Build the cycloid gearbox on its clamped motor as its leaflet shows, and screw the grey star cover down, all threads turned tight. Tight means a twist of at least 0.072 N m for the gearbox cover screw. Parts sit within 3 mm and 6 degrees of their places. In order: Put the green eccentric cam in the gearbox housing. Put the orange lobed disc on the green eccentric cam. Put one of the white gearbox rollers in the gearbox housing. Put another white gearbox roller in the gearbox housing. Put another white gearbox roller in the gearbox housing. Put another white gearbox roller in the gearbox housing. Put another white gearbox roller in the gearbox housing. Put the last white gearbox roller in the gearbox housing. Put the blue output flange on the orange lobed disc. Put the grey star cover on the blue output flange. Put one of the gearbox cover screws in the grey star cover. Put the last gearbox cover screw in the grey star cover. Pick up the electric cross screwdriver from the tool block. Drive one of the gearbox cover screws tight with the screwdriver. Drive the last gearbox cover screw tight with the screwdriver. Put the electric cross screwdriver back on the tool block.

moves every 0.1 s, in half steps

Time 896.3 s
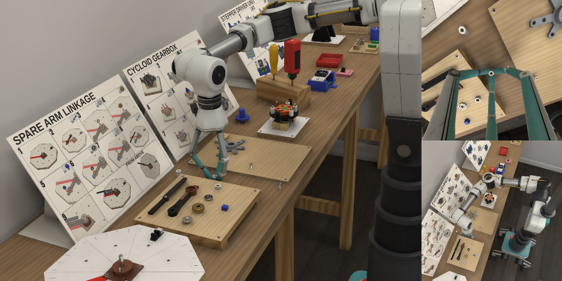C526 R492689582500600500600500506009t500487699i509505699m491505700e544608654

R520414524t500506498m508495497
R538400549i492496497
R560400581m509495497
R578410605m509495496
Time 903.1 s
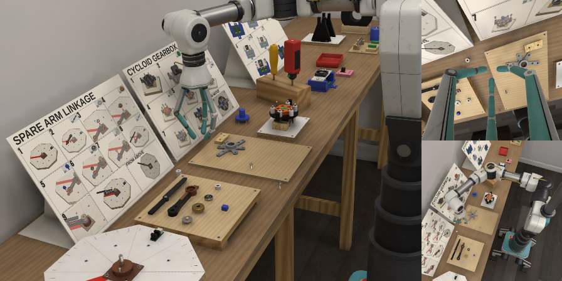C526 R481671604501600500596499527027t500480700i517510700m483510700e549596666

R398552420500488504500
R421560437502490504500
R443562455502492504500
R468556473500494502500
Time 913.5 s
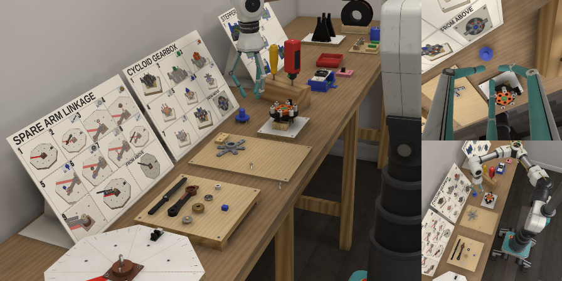C526 R521671676501600500600499506035t500476699i521512700m479513700e604596708

R452550522
R475546512
R492530505
hold
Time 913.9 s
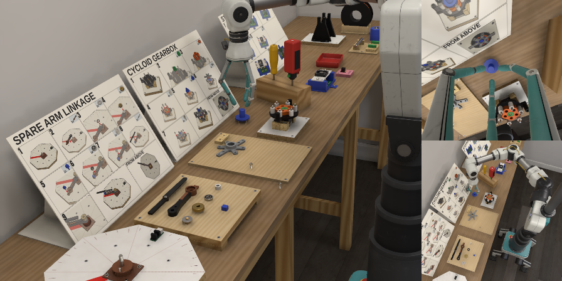C526 R515679679500600500600500506035t500476699i521512700m479513700e599599706

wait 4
R500498496
hold
hold
R500510496
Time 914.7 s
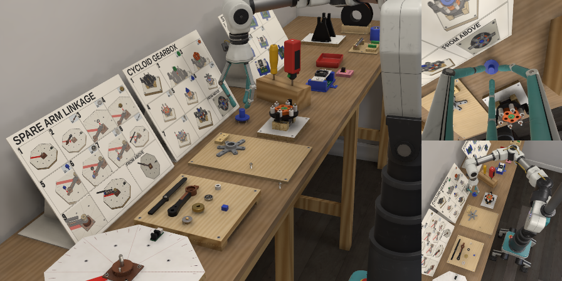C526 R515680679500600500600500506035t500476699i521512700m479513700e599599706

R500520494
R500528496
R500526496
R500524496
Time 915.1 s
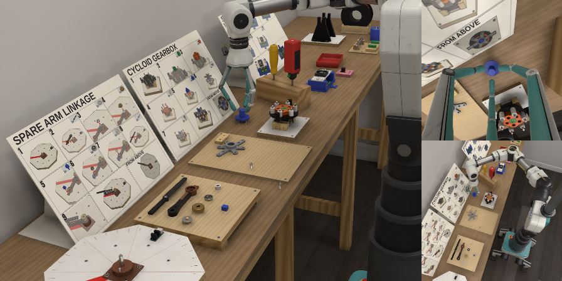C526 R515684679500600500600500506035t500476699i521512700m479513700e599601706

R502518496
hold
R500504498
hold
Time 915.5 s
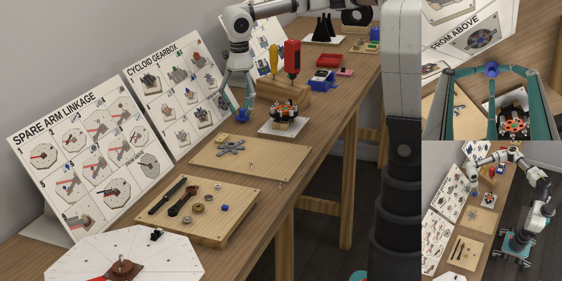C526 R515686679500600500600500506035t500476699i521512700m479513700e599602706

hold
hold
Rt500503500i497499500m502498500
Rt500505500i495497500m504497500
Rm504497500
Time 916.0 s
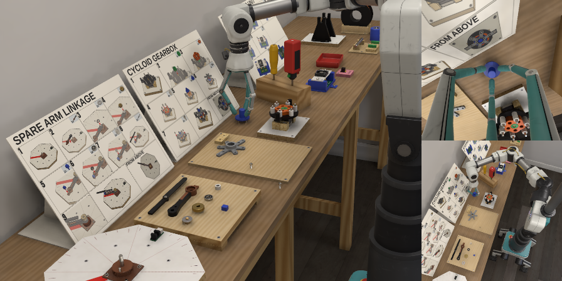C526 R515687679500600500600500506030t500479699i519511700m481511700e599602706

Rt500505500i496497500m504497500
Rt500505500i496497500m505497500
Rt500505500i496497500
Rt500505500i495498500m505498500
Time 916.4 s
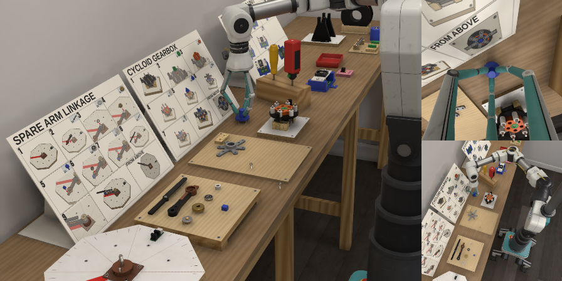C526 R515687679500600500600500506018t500485699i514508700m486508700e599602706

Rt500501500i499500500m505497500
Rt500503499i495497498m505497498
Rt500508497i488493495m511493495
Rt500510496i486492494m512493494
Ri487493495
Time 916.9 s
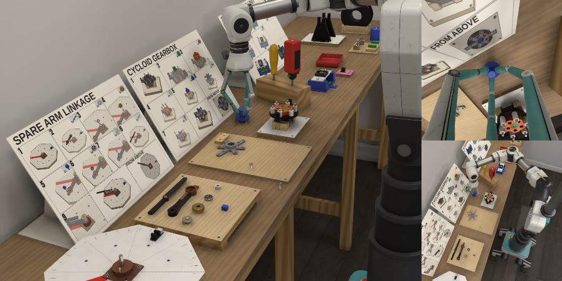C526 R515687679500600500600500506015t500486699i513507699m488506699e599602706

hold
hold
R502470496500498500500
R506442495500496500500
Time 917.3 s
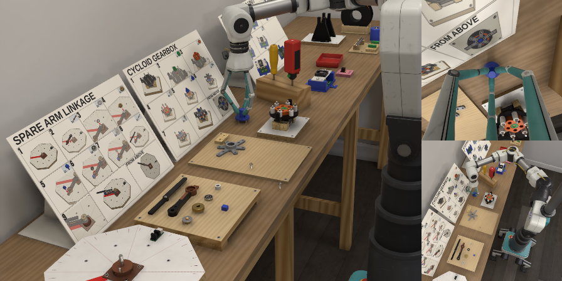C526 R515686679500600500600500507015t500487699i513507699m488507699e599602706

R517406487500492500500
R536386475500490500500
R564380457500486500500
R593388439500484498500e561454521
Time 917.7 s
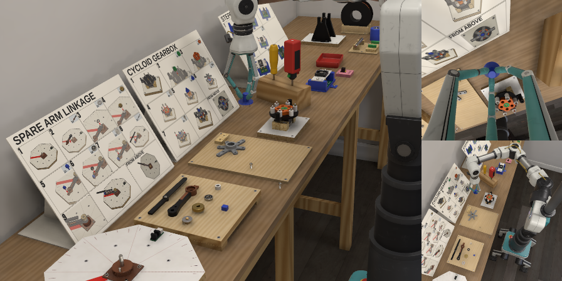C526 R519670676499600500599501512015t500487699i513507699m488507699e603596708

R612412429500484498500t500509497i486492495m514493495e567462519
R619440423500484498500t500511497i484491494m516492494e569474518
R610470429498486498500t500512496i483490493m517491493
R595492439498488498500
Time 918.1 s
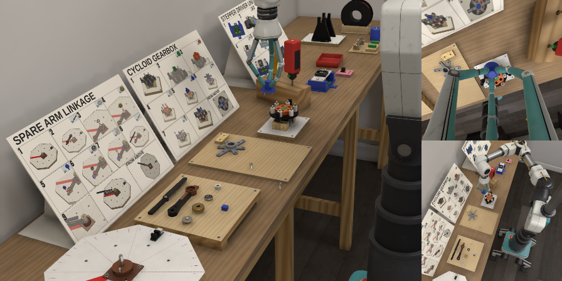C526 R537658664499600501598501521014t500487699i513507699m488507699e613590711

R570510455
R544518471i482490493
R521516484
R509510491500498498500
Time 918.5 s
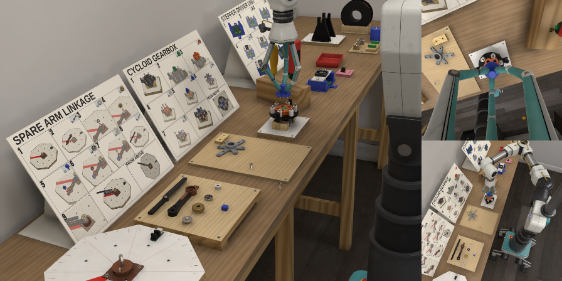C526 R546660659500600500597500524014t500487699i513507699m488507699e618592711

hold
hold
hold
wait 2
R500510498
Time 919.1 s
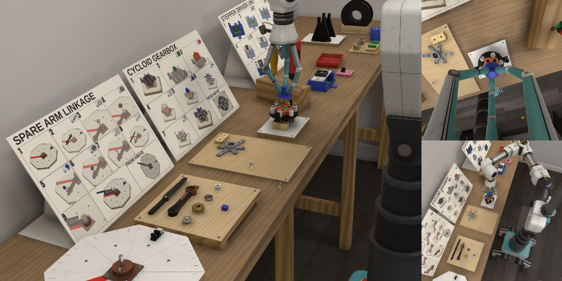C526 R547661659500600500597500524014t500487699i513507699m488507699e617592711

R500520498500498500500
R500528498
R500528498500496500500
R500524498
